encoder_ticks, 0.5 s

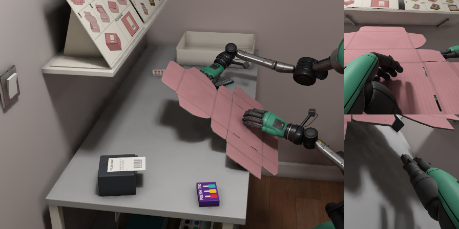R joints 46 45 1 64 91 -74 -74, 631 -419 823, 36 21 -91, 55 74 39, 29, tips 56 104 74, 27 143 97, 4 154 102, -18 142 102, -39 120 88. L joints 18 11 -54 110 -60 -24 101, 464 -165 822, 50 -75 -44, -71 -7 -70, 85, tips 14 6 122, 21 -95 125, 4 -94 125, -12 -96 121, -27 -95 107. Torso joints 161. Base. Camera 809 1493 1706, -2 -89 -45, -100 3 -2
2571,2555,2054,2777,3084,1201,1202,29,56,104,74,27,143,97,4,154,102,-18,142,102,-39,120,88,2252,2172,1431,3295,1367,1773,3199,85,14,6,122,21,-95,125,4,-94,125,-12,-96,121,-27,-95,107,161,0,0,2048

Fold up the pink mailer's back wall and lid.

2542,2544,2047,2871,3062,1231,1279,29,55,103,74,26,143,97,4,153,102,-18,145,98,-40,123,85,2253,2167,1434,3283,1361,1777,3204,90,9,10,120,21,-95,125,4,-94,125,-13,-90,122,-28,-96,107,160,0,0,2048
